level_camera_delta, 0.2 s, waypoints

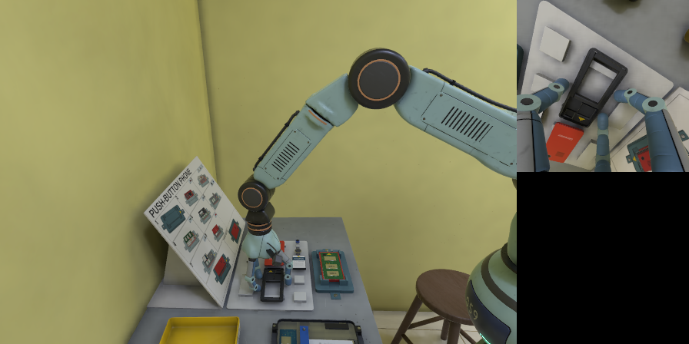R -17 546 684, 1 100 0, -100 1 10, 62, tips 0 -63 147, 23 13 147, -23 13 147. Base. Camera 573, -2 34 94, 100 6 0

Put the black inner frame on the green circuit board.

R500503500500500500499t500500500i500499500m500500500
